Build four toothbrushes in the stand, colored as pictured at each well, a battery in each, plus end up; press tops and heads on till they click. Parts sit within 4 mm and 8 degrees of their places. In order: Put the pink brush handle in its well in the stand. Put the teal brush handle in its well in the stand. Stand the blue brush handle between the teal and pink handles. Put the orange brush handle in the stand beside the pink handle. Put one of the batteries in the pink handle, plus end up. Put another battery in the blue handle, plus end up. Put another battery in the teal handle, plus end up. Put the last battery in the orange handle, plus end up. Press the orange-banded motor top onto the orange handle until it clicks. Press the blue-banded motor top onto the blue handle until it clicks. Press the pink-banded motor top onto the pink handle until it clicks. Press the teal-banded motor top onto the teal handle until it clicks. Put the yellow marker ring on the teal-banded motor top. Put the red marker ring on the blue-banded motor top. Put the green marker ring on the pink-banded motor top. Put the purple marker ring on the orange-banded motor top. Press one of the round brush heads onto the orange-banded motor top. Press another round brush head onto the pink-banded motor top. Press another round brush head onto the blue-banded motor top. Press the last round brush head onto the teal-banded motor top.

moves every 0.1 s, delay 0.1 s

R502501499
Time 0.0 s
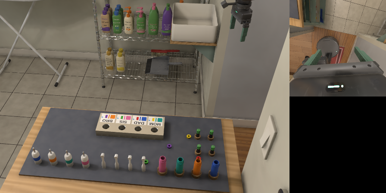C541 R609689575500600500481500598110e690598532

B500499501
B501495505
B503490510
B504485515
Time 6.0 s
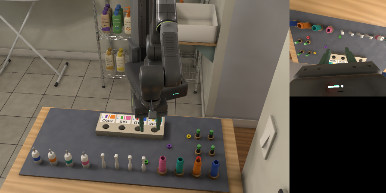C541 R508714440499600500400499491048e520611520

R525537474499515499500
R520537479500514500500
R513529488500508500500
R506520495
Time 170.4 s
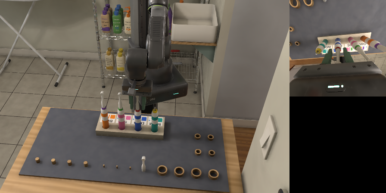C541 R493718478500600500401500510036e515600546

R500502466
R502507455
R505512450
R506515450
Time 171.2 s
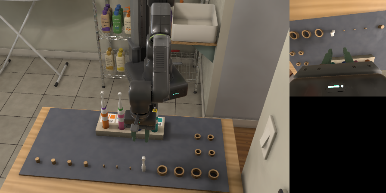C541 R497728442500600501401500510036e515613516

R506515473
R504511484
R502505494
R501501499
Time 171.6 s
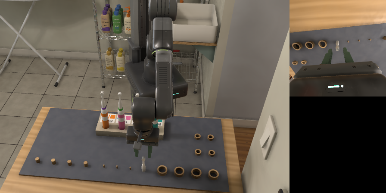C541 R499734432500600500401500510036e516621505

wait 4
R500499502
hold
hold
hold
R501512502
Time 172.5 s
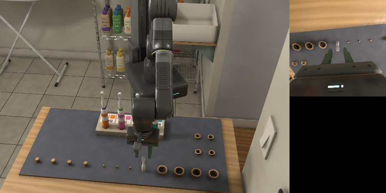C541 R499734432500600500401500510036e516621505

R501527502
R501538501
R500539501
R500530502
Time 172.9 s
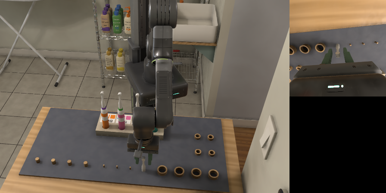C541 R499746432500600500401500510036e516625500

R500519501
R500508501
hold
hold
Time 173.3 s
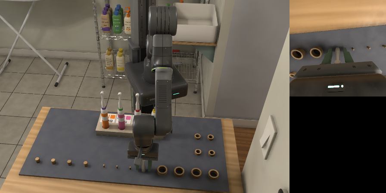C541 R499754432500600500401500510036e516630496

hold
R501499501500500500464
hold
hold
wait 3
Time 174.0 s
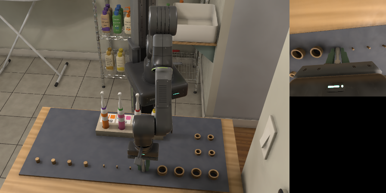C541 R499754432500600500401500510014e516630496

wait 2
R500493501
R500482501
R502469506
R504457515
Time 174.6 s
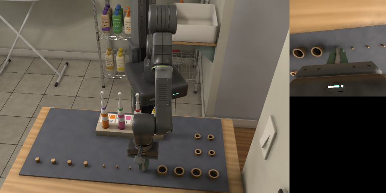C541 R499750432500600500401500510014e516628497

R507453526
R509456536
R511462542
R512465545
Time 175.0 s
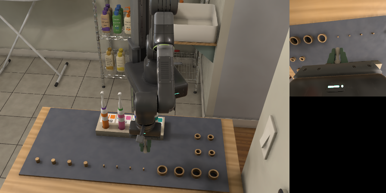C541 R502731444500600499401500510014e518612517

R512467546
R512469548
R512471547
R512473545
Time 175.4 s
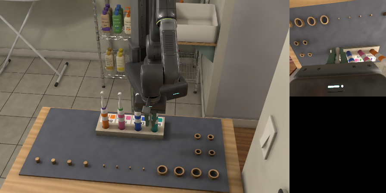C541 R506719461500600499401500510014e519604534

R510478537
R507486527
R504493516
hold
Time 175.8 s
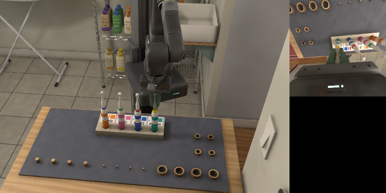C541 R511709477500600500401500510014e519598554

hold
hold
hold
hold
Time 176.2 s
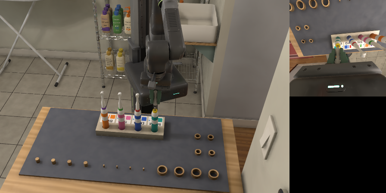C541 R511709478500600500401500510014e519598554

R500500500
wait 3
R500504501
R500509502
R500513501
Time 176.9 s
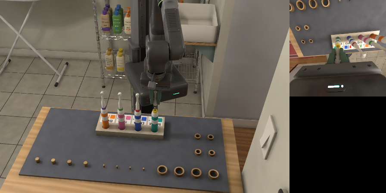C541 R511710478500600500401500510014e519598552

R500514500
R500513501
R500510501
R500508501
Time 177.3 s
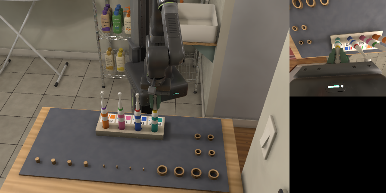C541 R511715478500600500401500510014e520599549

R500508501
R500510501
R500512501
R500512501
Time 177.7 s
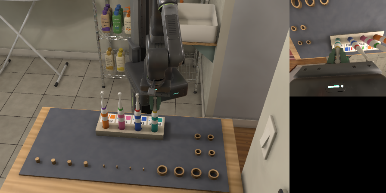C541 R510717478500600499401500510014e520599548

R500508501
R501499501
R500491501
R500489501
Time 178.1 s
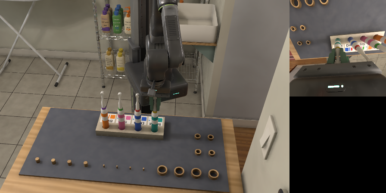C541 R511718478500600499401500510014e520599548

hold
hold
hold
R500504501500500500526
